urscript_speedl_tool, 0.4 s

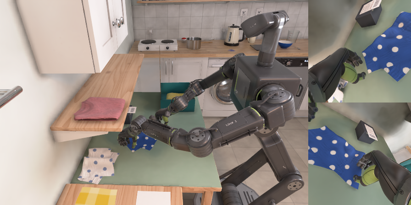R 21 758 1004, -7 100 3, -82 -7 57, 30, tips 15 24 125, 21 69 125, 4 69 126, -13 69 121, -28 71 109. L -146 753 837, -1 100 0, 71 1 -71, 29, tips 15 -25 124, 21 -69 125, 4 -69 125, -12 -69 121, -28 -72 109. Base. Camera 1625, -1 51 86, 100 3 0

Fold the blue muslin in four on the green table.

speedl(in_tool([-0.017, -0.008, 0.000, 0.19, -0.06, 0.24]), a=5) # right
rq_move(176) # right
set_thumb([0.000, 0.000, 0.000]) # right
set_index([0.000, 0.000, 0.000]) # right
set_middle([0.000, 0.000, 0.000]) # right
set_ring([0.000, 0.000, 0.000]) # right
set_little([0.000, 0.000, 0.000]) # right
speedl(in_tool([0.000, -0.039, 0.017, -0.05, 0.03, 0.09]), a=5) # left
rq_move(178) # left
set_thumb([0.000, 0.000, 0.000]) # left
set_index([0.000, 0.000, 0.000]) # left
set_middle([0.000, 0.000, 0.000]) # left
set_ring([0.000, 0.000, 0.000]) # left
set_little([0.000, 0.000, 0.000]) # left
set_base([0.000, 0.000, 0.000])
